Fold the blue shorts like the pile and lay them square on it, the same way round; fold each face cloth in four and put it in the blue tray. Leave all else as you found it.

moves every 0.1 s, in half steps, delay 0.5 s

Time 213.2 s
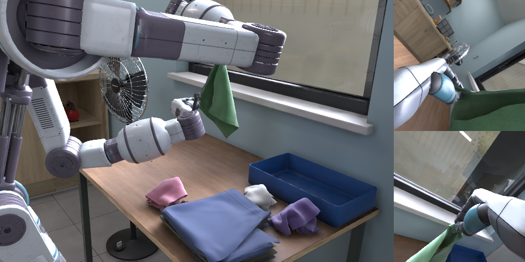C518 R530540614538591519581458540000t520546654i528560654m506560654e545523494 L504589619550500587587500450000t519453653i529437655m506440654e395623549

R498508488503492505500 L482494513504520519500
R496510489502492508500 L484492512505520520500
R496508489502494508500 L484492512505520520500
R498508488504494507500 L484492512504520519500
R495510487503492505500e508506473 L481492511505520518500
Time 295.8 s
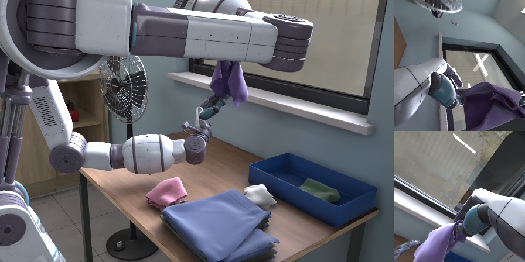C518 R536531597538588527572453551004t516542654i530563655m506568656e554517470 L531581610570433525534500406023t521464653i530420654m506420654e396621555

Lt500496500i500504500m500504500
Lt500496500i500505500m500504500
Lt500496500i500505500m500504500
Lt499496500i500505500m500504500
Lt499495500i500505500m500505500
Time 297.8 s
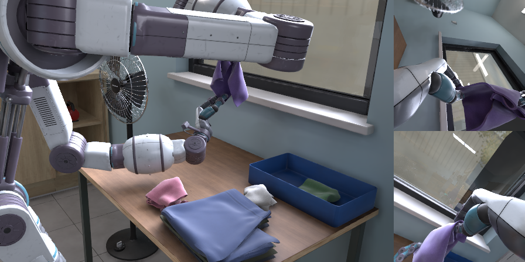C518 R536531597538588527572453551004t516542654i530563655m506568656e554517470 L531581610570433525534500406000t521453654i530433656m505436655e396621555

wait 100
L500500500501500502500
R504502495502498499500 L498496501501498506500e492500507
R511502491502494499500 L496492500502496512500e484498516
R517504486504490500500 L495488498504494519500e474496526
R521504481506488499500 L492484498507494524500e468494532
R525510479506486499500 L492482498507494528500e463498521
R527510478509484500500 L491480496506492531500e465504504
R527510478509484500500 L491478496506492531500e470506492
R527512478509484500500 L493476495506492531500e473506490
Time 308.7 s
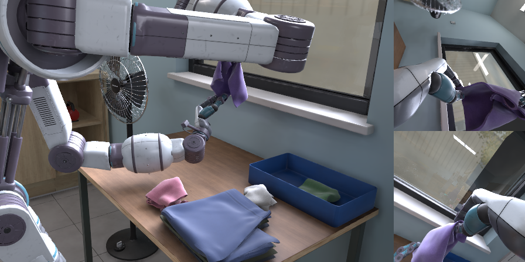C518 R537532596538588528571453552004t516542654i530563655m506568656e555517468 L531581610572436526535502407000t520453654i530433656m506435655e394621557

R526510481509484500500 L494474497506492531500t502483495e476500502
R524514482509484500500 L494478497507492533500e479500503
R522514483508484498500 L495474498509492532500
R521516484508484498500 L495476496509492532500
R522514485507486501500 L497472495506492531500
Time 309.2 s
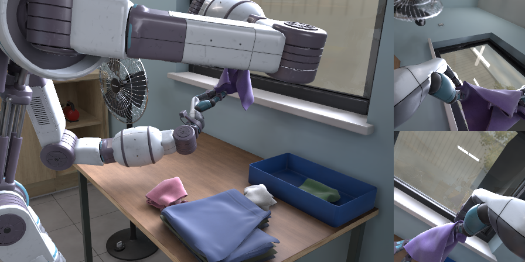C518 R543534591535586538564449558004t517542654i530564655m506568656e557521452 L529577610585455528539517410000t521453654i530433656m506435655e386621560

R522516485507488501500 L498470492506492531500
R523516487506488499500 L498470492506492531500
R521520488506488499500 L498470492507490533500
R519520489506488499500 L500468491509490532500
R520520486506488499500 L501466493509492532500
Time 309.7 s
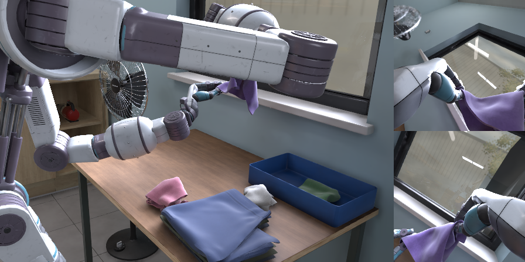C518 R549537587530582548554444563004t517542654i530564655m506568656e557524435 L528571609592479533538534414000t521453654i530433656m506435655e381622559

R520522486507488501500 L502468492506492531500
R519524489507488501500e492506465 L504468491506492531500e528492521
R516524491506488499500 L505470488507492533500e529486539
R515524489506488499500 L504468491507492533500e533482546
R513528490504488500500 L504470491507492533500e537480548
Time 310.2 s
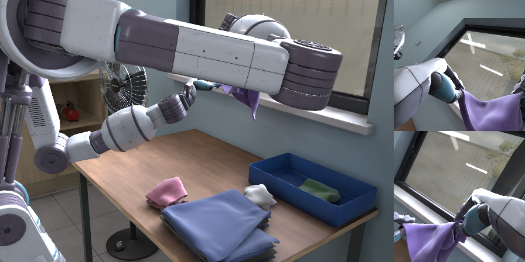C518 R555541584525580555546440565004t518542654i530564655m506568656e555528424 L528564608592504540533550420000t521453654i530433656m506435655e383622556

R514526488504488500500 L506470490507492533500e543480540
R509526488506490499500 L508472491507492533500
R509528488506490499500 L510472490506492531500
R509530488504490500500 L512474489506492531500e555474533
R507528489504492500500 L512472489507492533500e557464552
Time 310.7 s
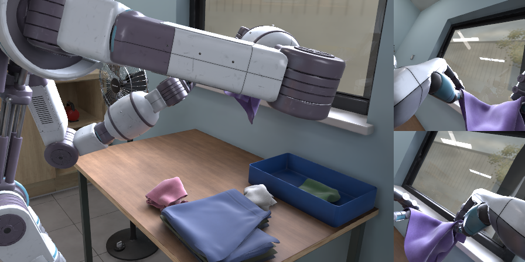C518 R559547582520576562539436567004t518543654i530565655m506568656e553530416 L528557605584527548523563425000t521453654i530433656m506435655e390620563

R507532492504492500500 L512476489505492534500e560464542
R507536492504492500500 L513478486505492534500e565470521
R508534491504492500500 L516476484507492533500e566462527
R507538489503492501500 L516476484506492531500e564454540
R507534492504492500500 L515478487505492529500e559456531
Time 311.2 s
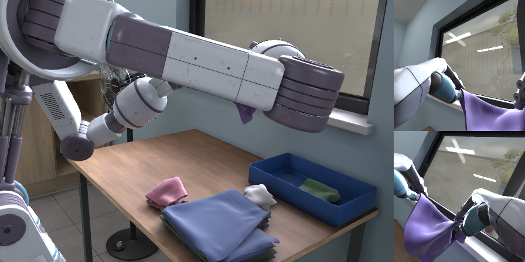C518 R561554579514574566531433567004t519543654i530565655m506568656e551533410 L530550603569545556509572431000t521453654i530433656m506435655e402615572

R504532495504494500500 L514484488504492528500
R502526496503494501500 L510486490503494521500
R502520496 L507490492503496517500
R501510497502498499500 L504492495
hold
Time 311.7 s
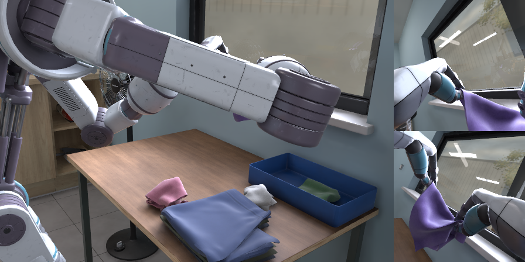C518 R563563577510571570526431567003t519543654i530565655m506568656e549539406 L532545600549559564492576436000t521453654i530433656m506435655e418605581

hold
hold
hold
hold
hold
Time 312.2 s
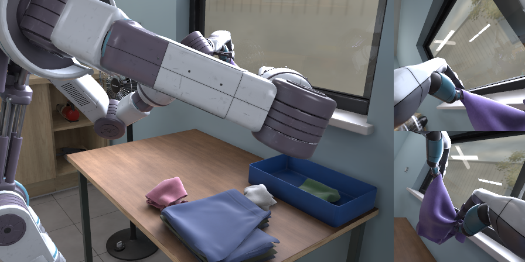C518 R564569576507570571523429567003t519543654i530565655m506568656e547543405 L534542598535564568482576437000t521453654i530433656m506435655e428599582

hold
hold
hold
hold
Rt503511498i500492498
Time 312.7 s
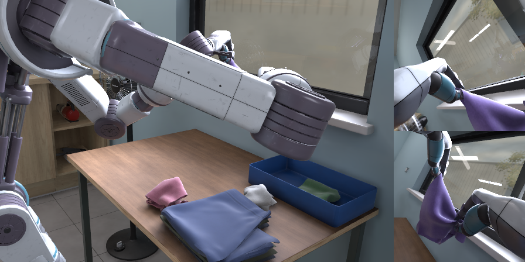C518 R564569576507569572523429567003t519543654i530565655m506568656e547544405 L534542598535564568482576437000t521453654i530433656m506435655e428599582

Rt502504498i500501500m500502498
Rt502493499i500513500m500512499
Rt502488499i499514499m500516499
Rt501487500i499518500m500514500
Rt500493499i500511499
Rt500498500m500502500
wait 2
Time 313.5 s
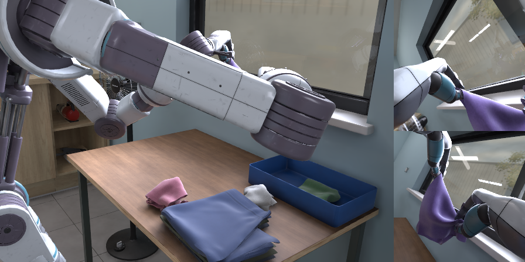C518 R564569576507569572523429567014t521540654i530572656m506576655e547544405 L534542598535564568482576437000t521453654i530433656m506435655e428599582

hold
R501500497 L502500499501500502500
R501496486 L502498496500498504500
R500494472 L502494496502498508500
R497492463502504503500 L503490494501498511500
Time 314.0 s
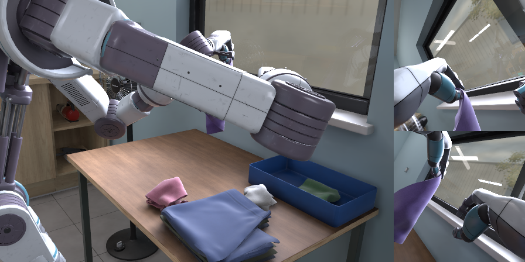C518 R564569576507569572523429567036t521530653i530586654m506586655e547544405 L534542598535564568482576437000t521453654i530433656m506435655e428599582

R490496458505508509500 L503492494501498511500
R485502458507514512500e465544455 L504494495501498511500
R483508462511518515500e458560459 L505496497502498508500
R481510462514522517500e450568461 L503498498502498508500
R478514462514522517500e444574463 L503498498502498508500
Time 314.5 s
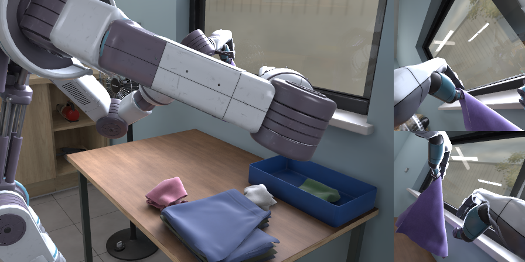C518 R564568572507569572523429566035t521530654i530586654m506586655e546543402 L535541597532565569480576438000t521453654i530433656m506435655e430598582

R477514463516524516500e438578468 L502496496502498508500
R475518464517524518500e434582473 L502500496500498509500
R472518467517524518500 L502498499502496508500
R472520470515524519500 L502498499502496508500
R470518476515526519500 L503498498502498508500
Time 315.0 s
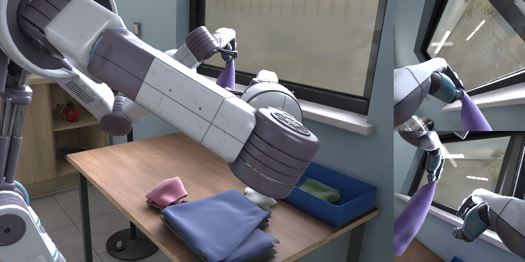C518 R560569561509564576542428555035t521530654i530586654m506586655e537554392 L535540596525566571474575439000t521453654i530433656m506435655e434596582

R471516477515526519500 L503498498500498509500
R469516481515524519500 L503498498
R468516484515524519500 L502496496500500504500
R467516487515526519500e428572518 L501498497502500503500
R466516489514526517500 L502498499502498503500
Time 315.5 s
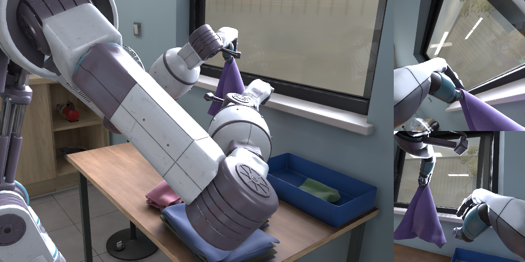C518 R553573552516555582564431534035t521530654i530586654m506586655e521573384 L536540596518567572471574439000t521453654i530433656m506435655e437593582

R466514492514524517500 L503496501
R464516493515524519500 L503496498499500503500
R463516496515526519500 L501498497500500504500
R461516497515526519500 L501498497
R461514499515524519500e412558552 L502498499502498503500
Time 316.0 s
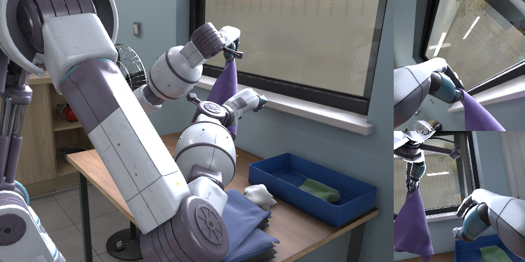C518 R546576547525547585580441509035t521530654i530586654m506586655e502592386 L536539595514567573468573440000t521453654i530433656m506435655e439592582

R460514502515524519500e414552556 L503498498
R460514507515524519500 L503498498500500504500
R459514509515524519500 L502496496
R459514512515524519500 L501496497499500503500
R455516514515524519500e408532573 L501498497502498503500
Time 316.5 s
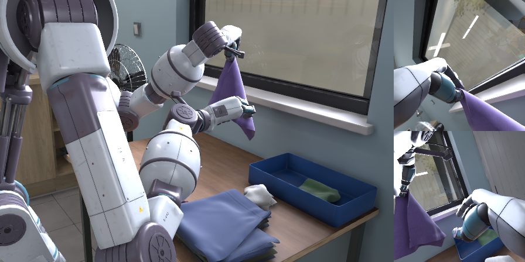C518 R537580545536540584588456483035t521530654i530586654m506586655e480609395 L537538595512567573466572440000t521453654i530433656m506435655e441591582

R454514517515524519500e429524570 L502498499502498503500
R455514518514524520500e454516565 L503498498
R459514521513522518500e478510558 L503496498499500503500
R463512521512520516500e491508553 L503496498500500504500
R469510518510516513500e496506546
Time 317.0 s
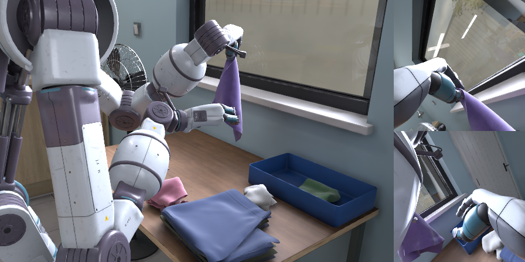C518 R527584546547536581588475459035t521530654i530586654m506586655e456621410 L537538594509567574464571440000t521453654i530433656m506435655e442590582

R475508517508512509500e499506539 L501500497
R484504512504508507500e500502525
Re501500513
hold
hold
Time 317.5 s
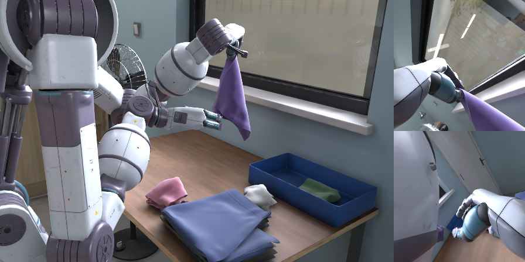C518 R517587550557534575580495441035t521530654i530586654m506586655e445625425 L538537594507566574462571440000t521453654i530433656m506435655e444588582

hold
hold
hold
hold
hold
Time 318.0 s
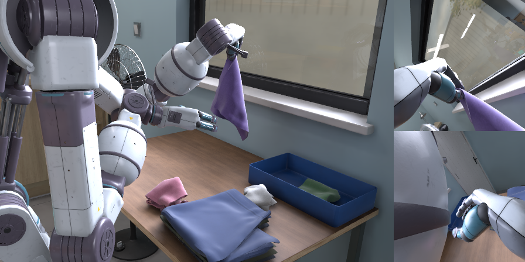C518 R515588551559535573577500437035t521530654i530586654m506586655e444626431 L538537594507567574462571440000t521453654i530433656m506435655e444588582

hold
hold
hold
hold
hold
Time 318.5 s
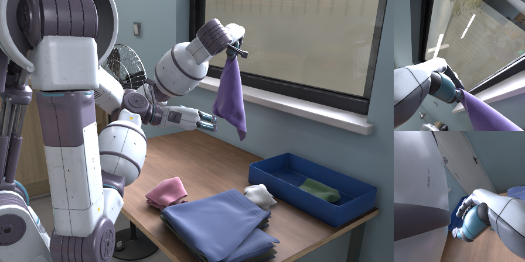C518 R515588551559535573577500437035t521530654i530586654m506586655e445626431 L538537594507566574462571440000t521453654i530433656m506435655e444588582

hold
hold
hold
hold
hold
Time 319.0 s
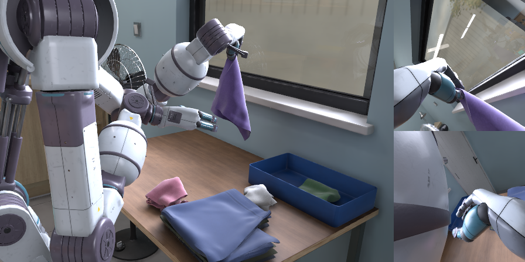C518 R515588551559535573577500437035t521530654i530586654m506586655e445626431 L538537594507566574462571440000t521453654i530433656m506435655e444588582

hold
hold
hold
hold
hold
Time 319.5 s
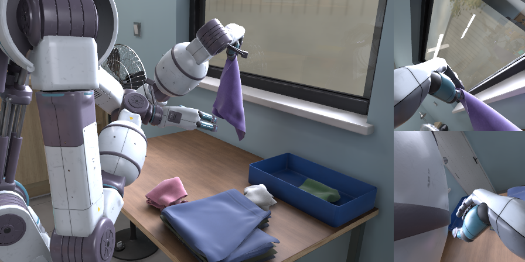C518 R515588551559535573578500437035t521530654i530586654m506586655e445626431 L538537594507566574462571440000t521453654i530433656m506435655e444588582

hold
hold
hold
hold
hold
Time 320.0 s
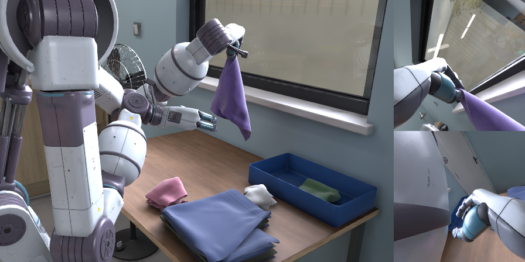C518 R515588551559535573577500437035t521530654i530586654m506586655e445626431 L538537594507566574462571440000t521453654i530433656m506435655e444588582

hold
hold
hold
hold
hold
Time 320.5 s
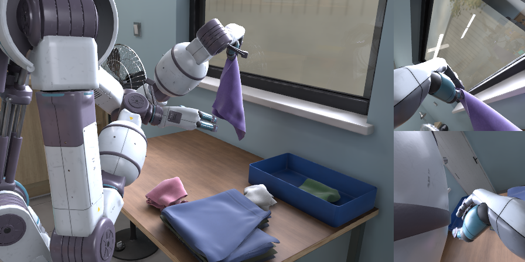C518 R515588551559535573578500437035t521530654i530586654m506586655e445626431 L538537594507566574462571440000t521453654i530433656m506435655e444588582

hold
hold
hold
hold
hold
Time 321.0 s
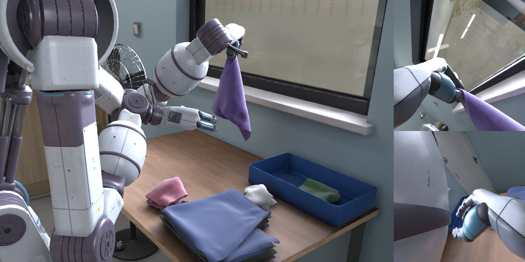C518 R515588551559535573577500437035t521530654i530586654m506586655e445626431 L538537594507566574462571440000t521453654i530433656m506435655e444588582

hold
hold
hold
hold
hold
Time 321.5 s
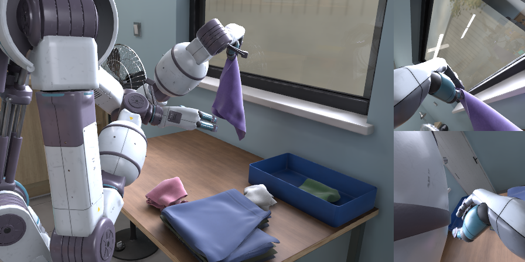C518 R515588551559535573578500437035t521530654i530586654m506586655e445626431 L538537594507566574462571440000t521453654i530433656m506435655e444588582

hold
hold
hold
hold
hold
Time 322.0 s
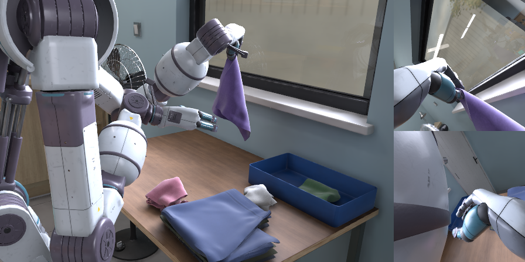C518 R515588551559535573578500437035t521530654i530586654m506586655e445626431 L538537594507566574462571440000t521453654i530433656m506435655e444588582

hold
hold
hold
hold
hold
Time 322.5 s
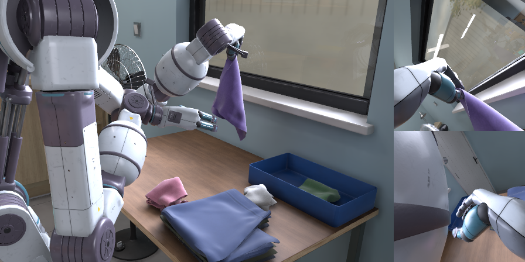C518 R515588551559535573578500437035t521530654i530586654m506586655e445626431 L538537594507566574462571440000t521453654i530433656m506435655e444588582

hold
hold
hold
hold
hold
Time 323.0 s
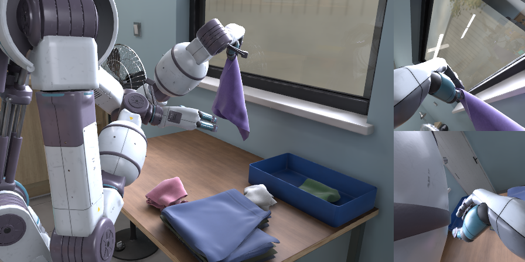C518 R515588551559535573577500437035t521530654i530586654m506586655e445626431 L538537594507566574462571440000t521453654i530433656m506435655e444588582

hold
hold
hold
hold
hold
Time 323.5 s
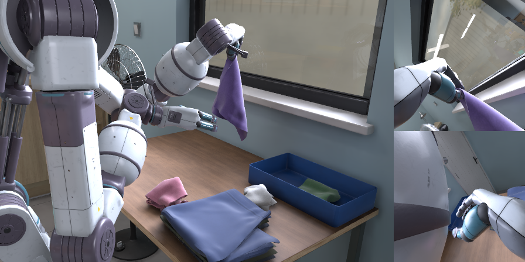C518 R515588551559535573578500437035t521530654i530586654m506586655e445626431 L538537594507566574462571440000t521453654i530433656m506435655e444588582

hold
hold
hold
hold
hold
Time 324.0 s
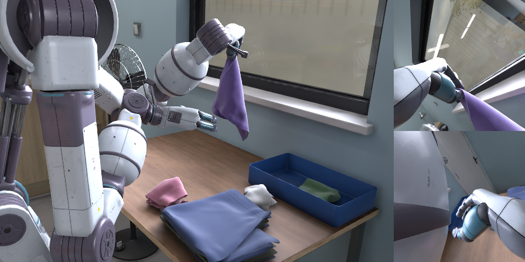C518 R515588551559535573578500437035t521530654i530586654m506586655e445626431 L538537594507566574462571440000t521453654i530433656m506435655e444588582

hold
hold
hold
hold
hold
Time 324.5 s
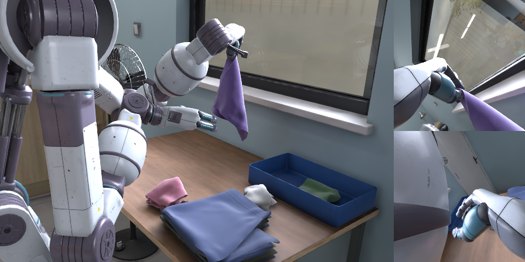C518 R515588551559535573578500437035t521530654i530586654m506586655e445626431 L538537594507566574462571440000t521453654i530433656m506435655e444588582

hold
hold
hold
hold
hold
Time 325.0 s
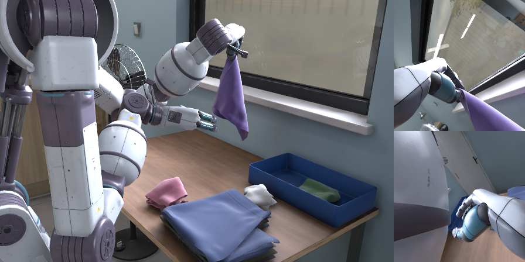C518 R515588551559535573578500437035t521530654i530586654m506586655e445626431 L538537594507566574462571440000t521453654i530433656m506435655e444588582

hold
hold
R506500494500496500500e521498484 L497502499512506500500
R512500489500492500500e543494466 L494504497524512498500
R520500482502488499500e549490452 L492508498528516496500
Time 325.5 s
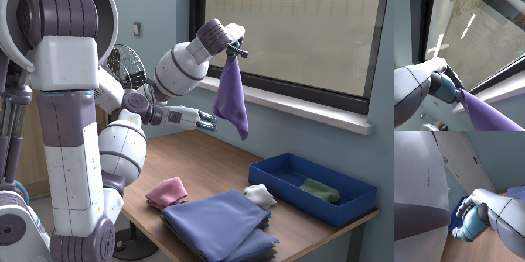C518 R515588551559535573578500437035t521530654i530586654m506586655e445626431 L538537594507566574462571440000t521453654i530433656m506435655e444588582

R525500479502484499500e545486442 L491504496527518494500
R529502474501482502500e547482432 L489506497524520493500
R533500472501480502500 L487506498523522492500
R532500475500480500500 L488506500520522491500
R532500475502480499500 L488508500518522492500e434496549
R531500478502480499500 L488506500516524491500
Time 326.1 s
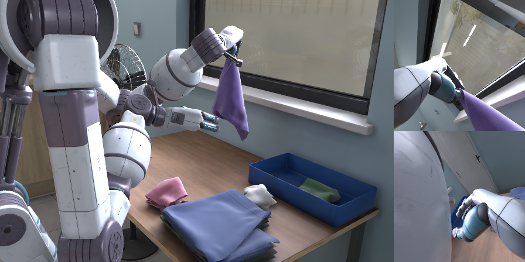C518 R517588550556534576581500441035t521530654i530586654m506586655e451625425 L537537593513556582460578453000t521453654i530433656m506435655e437590587

R529500481501480502500 L489506501514524492500
R528500484501480502500e558458437 L488504502512524493500
R527500487502480499500e559454439 L485504502511526491500
R525500491502480499500 L487506501509526492500
R520500495500480500500 L487506501508526493500
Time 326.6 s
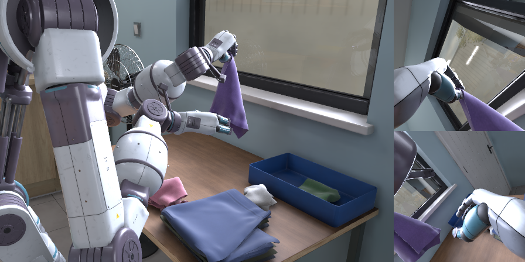C518 R524588544541534585590501456035t521530654i530586654m506586655e464618406 L535538593532537587459588478000t521452654i530433656m506435655e421591599

R519500501501480502500 L485502502508526493500
R516502505501480502500 L486504503505526493500
R516502507502480499500 L486504503503526494500
R516502507502480499500 L488504502504526495500
R516504507501480502500e550454474 L488504502504526495500
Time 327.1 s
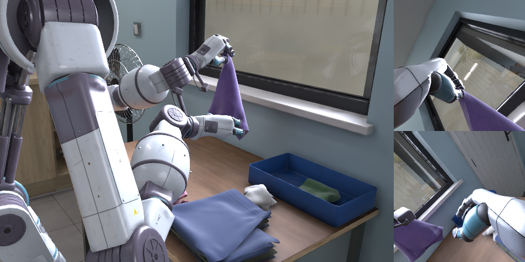C518 R531588540525532591596501473035t521530654i530586654m506586655e478608390 L533539592554525581462593497000t521452654i530432656m506435655e403588610

R517504509501478502500 L486504503502526496500
R518504511500478500500 L486502503501526497500
R518504511500480500500 L489502504501526497500
R518504511502480499500 L489500504502526499500
R518504511503480501500 L486502503501526502500
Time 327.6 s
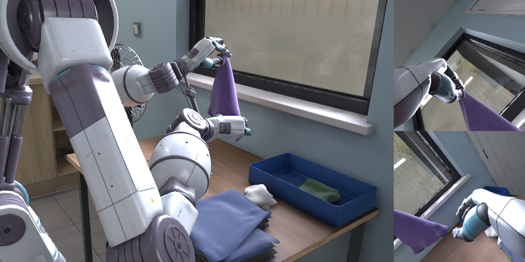C518 R534588542508531595600501491035t521530654i530586654m506586655e489598382 L530539592572518567468594510000t521452654i530432656m506435655e387583619

R519504512501480502500 L486500503499526503500
R520504514500480500500 L488502502499526503500
R520504514500480500500 L490502503499526503500
R520504514500478500500 L490502503499526503500e465464515
R520502514502478499500 L489498504500524504500e468464516
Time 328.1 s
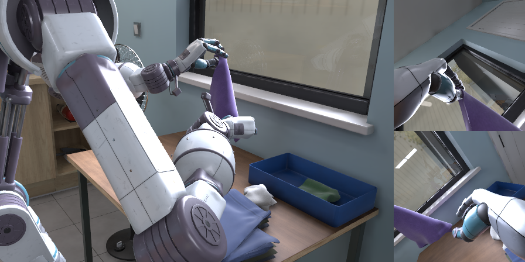C518 R538589545490531595599501510035t521530654i530586654m506586655e502587378 L527540592586515549473595518000t521452654i530432656m506435655e373574625

R521502516503480501500 L489498504499524507500
R519506517501480502500 L489502501498524508500
R522500518500480500500e566430523 L489498501499522507500
R523500519500480500500 L490500503500522509500
R523500519500480500500 L492500502499522510500
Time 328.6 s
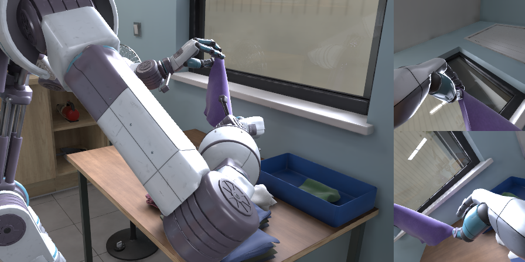C518 R542590549472530591596502528035t521530654i530586654m506586655e514575378 L524541591594517528476594524000t521452654i530432656m506435655e362566630

R520500523500480500500 L492500502499520510500
R519500526500482500500 L492500502499518510500
R518500531500482500500 L492498502500518512500
R517500534500480500500 L493498499500518512500
R517500538500480500500 L494498501498516513500
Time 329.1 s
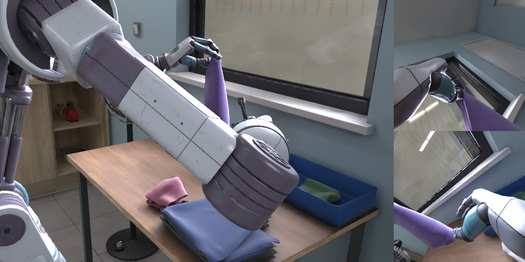C518 R546591553456528585589501546035t521530654i530586654m506586655e529561383 L521541591597524509474592529000t521452654i530432656m506435655e355559632

R517502543500480500500 L494500501499516514500
R517500546500480500500 L493500499499516514500
R516498548500480500500 L493498499499516514500
R514498549499480498500 L493498499499514514500
R515498551499482498500 L494498501499514514500
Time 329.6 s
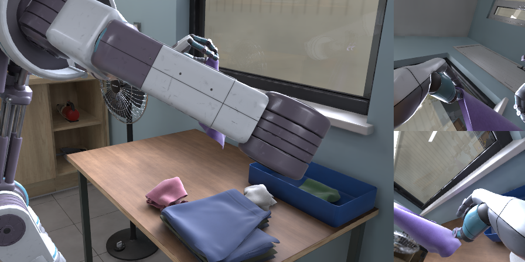C518 R550590560442527577580501560035t521530654i530586654m506586655e542545395 L519541591594533493471590533000t521452654i530432656m506435655e352551635

R514498549500482500500 L496498500498512513500
R511500544500484500500 L496498500498512513500
R509500536500488500500 L495500498500510512500
R507498528500492500500 L496498500500508512500
R505500518499494498500 L496500500500506509500
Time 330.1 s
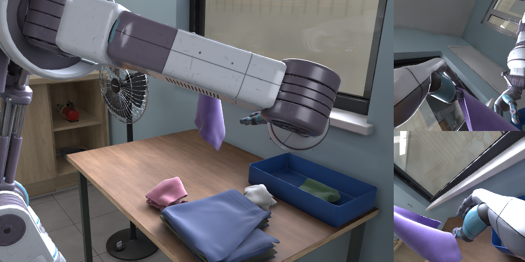C518 R554590572429526565567500574035t521530654i530586654m506586655e552535415 L517542590588544481465586537000t521452654i530432656m506435655e353531642

L497498499500504504500
hold
hold
hold
hold
